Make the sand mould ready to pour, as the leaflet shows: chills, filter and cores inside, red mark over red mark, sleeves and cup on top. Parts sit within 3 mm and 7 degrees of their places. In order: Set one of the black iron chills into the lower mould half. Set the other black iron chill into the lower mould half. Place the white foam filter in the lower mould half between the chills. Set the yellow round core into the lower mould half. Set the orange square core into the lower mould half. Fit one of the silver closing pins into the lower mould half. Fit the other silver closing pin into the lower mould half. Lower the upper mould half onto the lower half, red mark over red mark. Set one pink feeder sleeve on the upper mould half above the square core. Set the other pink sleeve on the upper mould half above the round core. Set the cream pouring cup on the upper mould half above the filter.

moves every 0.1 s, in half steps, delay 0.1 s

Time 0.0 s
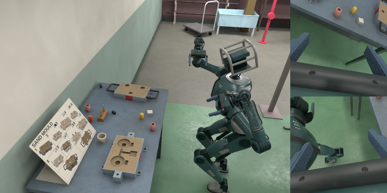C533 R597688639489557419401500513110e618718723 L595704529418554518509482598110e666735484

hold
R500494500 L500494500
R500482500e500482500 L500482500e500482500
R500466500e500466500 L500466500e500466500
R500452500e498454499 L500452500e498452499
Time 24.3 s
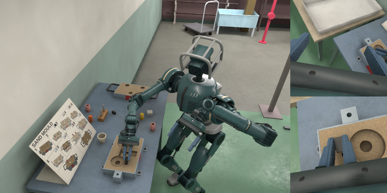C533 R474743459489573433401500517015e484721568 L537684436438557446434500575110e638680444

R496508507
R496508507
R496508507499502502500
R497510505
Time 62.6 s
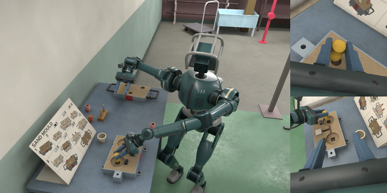C533 R461687540477557421404500528054e478688651 L458737464418552476472500596026e576689481

L499502502
L500506504
L500508507
L499508509499500497500
L499508509
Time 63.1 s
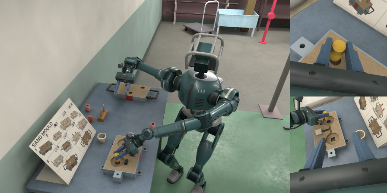C533 R461687540477557421404500528054e478688651 L458738464418552476472500596026e576689481

L500508507
L500508504
L500510500
L500510500
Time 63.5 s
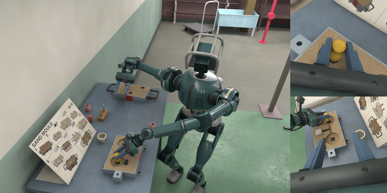C533 R461687540477557421404500528054e478688651 L458739466419553476472501596026e575689481

L500510500
L500510500
L500510500
L500510500
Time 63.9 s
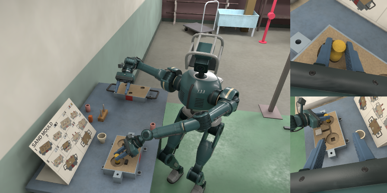C533 R461687540477557421404500528054e478688651 L458742466419553476472501596026e575691482

L500510500
L500510500
L500510500
L500510500
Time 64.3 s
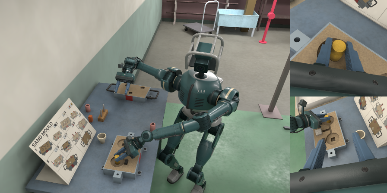C533 R461687540477557421404500528054e478688651 L458744466419553476472501596026e575692482

L500510500
L501510498
L501510498
L501510498
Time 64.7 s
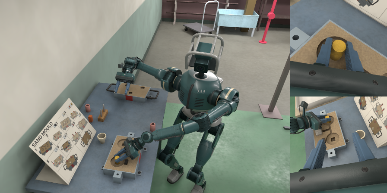C533 R461687540477557421404500528054e478688651 L458746466419553476472501596026e575694482

L500510500
hold
hold
hold
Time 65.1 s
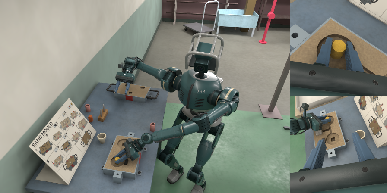C533 R461687540477557421404500528054e478688651 L458748466419553476472501596026e574695482

L500502500500500500516
hold
hold
hold
hold
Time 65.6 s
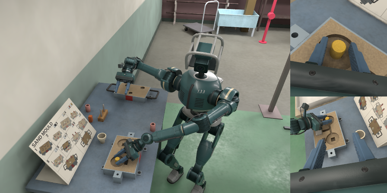C533 R461687540477557421404500528054e478688651 L458748466419553476472501596042e574695482

hold
R481516512500498500500 L510470499e510472492
R459534524500494500492 L524444496500498500500e526450481
R442548537500492500500 L555438487500496500500e556440459
R434554542500490500500 L585454484501496498500
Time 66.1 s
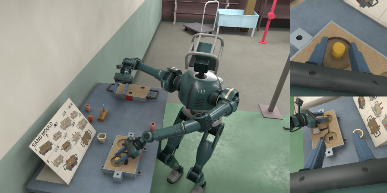C533 R457690543478557421404500527054e479691653 L461743465419553475472501596042e577690480

R430558541500490500500 L603462479
R427560542500490500500 L607466479501496498500
R429558543500490500500 L607468479501496498500e601464459
R428560545500492500500 L607468479501496498500e602464469
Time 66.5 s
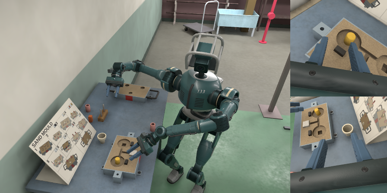C533 R445701551483557420402500520048e483699658 L478735462420554474469501595042e596681468

R428560545499492502500 L609470480501496498500e605468475
R427560542499490502500 L607470479501496498500e605472483
R429558543500490500500 L607470479501496498500e607474491
R429560543500490500500 L608470478501496498500e610480497
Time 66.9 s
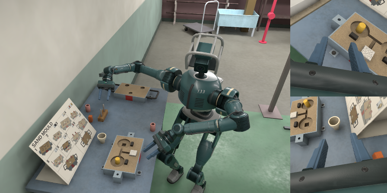C533 R428715561490557418401500513046e483700659 L503727457421554471466501594042e617675463

R429560543499490502500 L610470479501496498500e612484506
R431560539499492502500 L608470478499494497500
R438560535500492500500 L608470478500494496500e616512513
R450558528502494501500 L608470478502496497500
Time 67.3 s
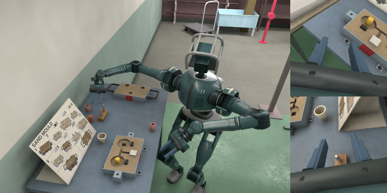C533 R415726569495557418400500506046e480697654 L523721454422555469463500593042e641671464

R468554518501496503500 L609472476501496498500e616542525
R482546510 L611472477501496498500e611550533
R490528505 L611470477502496497500
L607470479502496497500
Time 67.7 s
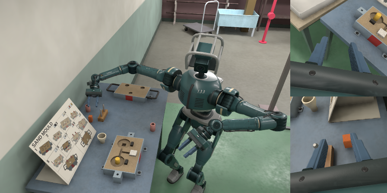C533 R405739575498557418400500502046e475696647 L548714448424556466459500591042e665679469

R500500500 L599474481501496498500
L590478483501496498500
L573480484
L555486487501498498500
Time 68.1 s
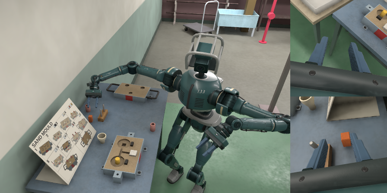C533 R405740575498557418400500502046e475696647 L569708445426557464457500590042e682692478

L530494493
L511498497
hold
hold
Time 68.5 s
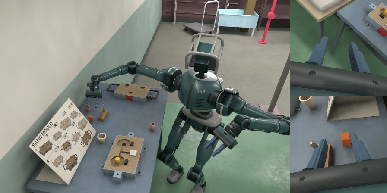C533 R405740575498557418400500502046e475696647 L576706443426557464456500590042e686697482

hold
hold
R502500501
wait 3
R489512491500504500488
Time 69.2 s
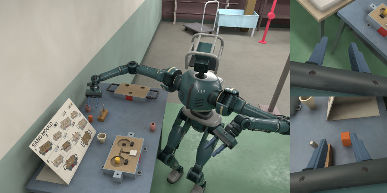C533 R405740575498557418400500502046e475696647 L576706443427557464456500590042e686697481

R480526478499508497500
R480536471499508497500
R488540469500506500500
R493540470
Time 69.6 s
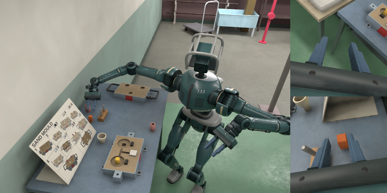C533 R403744572496557418400501506034e473696643 L576706443427557464456500590042e686697481

R497538470
R498530477
R499522483
R499512490
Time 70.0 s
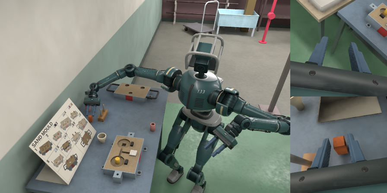C533 R401752566494557418400500508034e471698638 L576706443427557464456500590042e686697481

R499506494
R499504497
hold
R500500500
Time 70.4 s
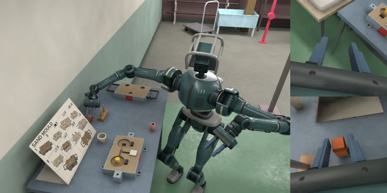C533 R401754564494557418400500508034e470698636 L576706443427557464456500590042e686697481

hold
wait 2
R500500500500502500478
hold
hold
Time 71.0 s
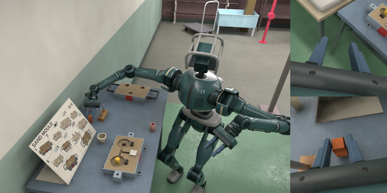C533 R401754564493557418400500509026e470698636 L576706443427557464456500590042e686697481

hold
hold
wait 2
R504470498
R512440491
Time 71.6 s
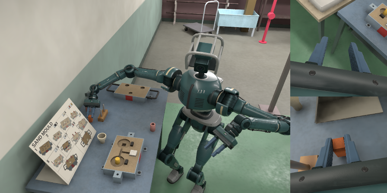C533 R401754564493557418400500509023e470698637 L576706443427557464456500590042e686697481

R535428470
R559440450
R576458434
R582472428500502500500
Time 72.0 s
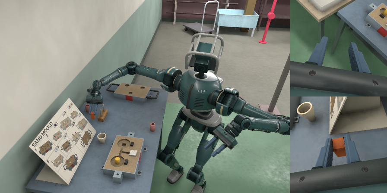C533 R408742558493557418400500509023e473695643 L576706443427557464456500590042e686697481

R584484425
R582488424501502498500
R581488423
R579488422500502500500
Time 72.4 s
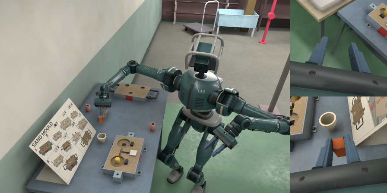C533 R425738543492557418401500510023e475694646 L576706443427557464456500590042e686697481

R579490422500504500500e486492470
R577490421e484492464
R577490421499504497500e483478452 L500500500
R578488419500506500500e482474442
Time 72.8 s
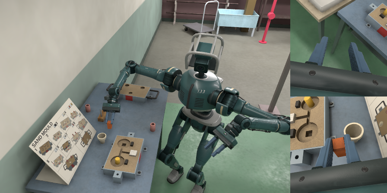C533 R444735524490557418401500512023e472691640 L576706443427557464456500590042e686697481

R576486420500506500500e482478437
R573490420498506499500
R567500426498506499500
R559512435500506500500
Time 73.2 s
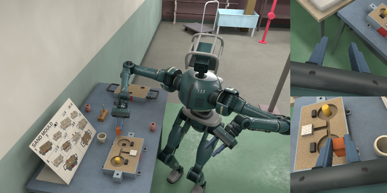C533 R460733507488557418401500515023e469686627 L576706443427557464456500590042e686697481

R538526458
R521534478
R506526494498502499500
hold
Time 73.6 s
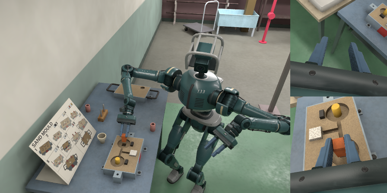C533 R467738499486557419402500517023e467688616 L576706443427557464456500590042e686697481

hold
hold
R498502499
R499506497502500501500
R499508494
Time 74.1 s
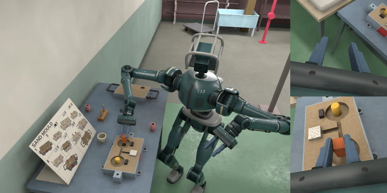C533 R467739499485556419402501518023e466689616 L576706443427557464456500590042e686697481

R499508494502500501500
R497508493
R496508495501500503500
R498508496
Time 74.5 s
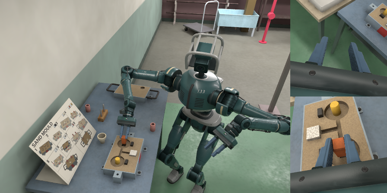C533 R467740498485557419402500518023e466690614 L576706443427557464456500590042e686697481

R501510498
R500512500
R500512500
R500510500
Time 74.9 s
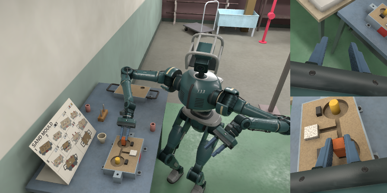C533 R467742497485557420402499518023e466691613 L576706443427557464456500590042e686697481

R500510500e500498496
R500510500
R500510500
R500512500
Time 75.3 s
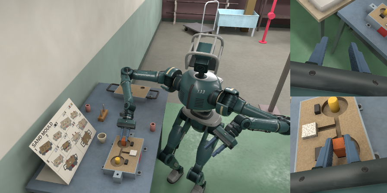C533 R466745497485557419402499518023e466691613 L576706443427557464456500590042e686697481

R498512499
R500510500
R500510500
R498510499
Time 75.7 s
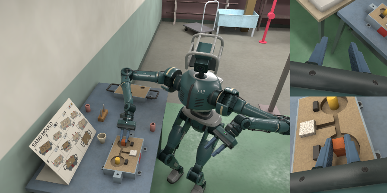C533 R466747497485557420402499518023e466693612 L576706443427557464456500590042e686697481

R498512499
hold
R500500500
hold
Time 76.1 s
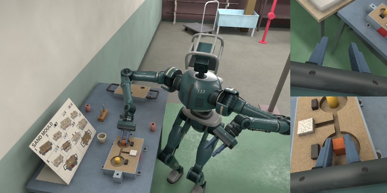C533 R466749497485557419402499518023e466694612 L576706443426557464456500590042e686697481

hold
hold
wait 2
R501500498500500500515
hold
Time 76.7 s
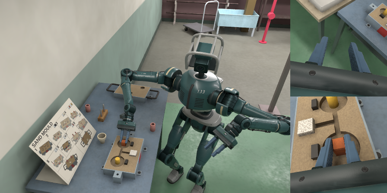C533 R466749497485557419402499518023e466694612 L576706443427557464456500590042e686697481

hold
hold
hold
hold
R499470506500502500500
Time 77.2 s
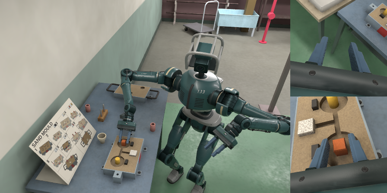C533 R466749497485557419402499518038e466694612 L576706443427557464456500590042e686697481

R493442515500504500496
R482432541500510500500
R468446570503518499500e511480570
R458464591501524498500e516494588
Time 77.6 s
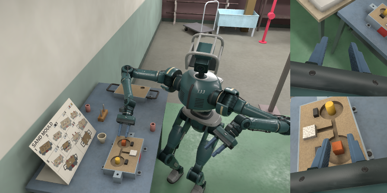C533 R464738503480557421403499523034e467690617 L576706443426557464456500590042e686697481

R454480601501528498500e521510595
R452494604501528498500e526522594
R451498606502528501500
R451502606502528501500
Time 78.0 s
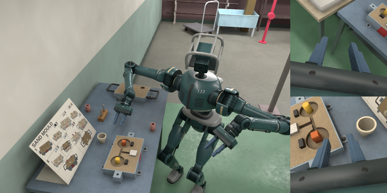C533 R454734524466558426409499542034e471691636 L576706443426557464456500590042e686697481

R451502606501530498500
R452500604501530498500
R451502606501528498500
R451502606501528498500
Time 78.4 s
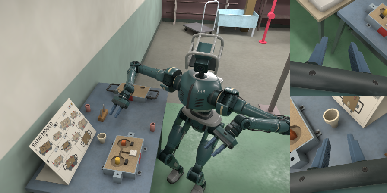C533 R445734543453559434418499558034e480698654 L576706443426557464456500590042e686697481

R452502604501528498500e554534557
R454500605500530500500e556538551
R454500605500528500500
R458502599501526498500
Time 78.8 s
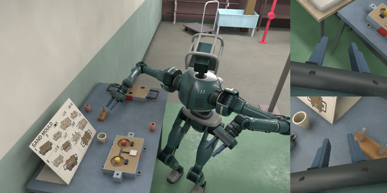C533 R435734566441559445432500573034e491706667 L576706443426557464456500590042e686697481

R461502589501524498500
R468500570500520500500
R476502554500514500500
R487500529500508500500
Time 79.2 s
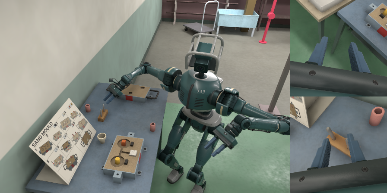C533 R427734586433560457446500584034e500710674 L576706443426557464456500590042e686697481

Re503510499
R500500500
hold
R500504500
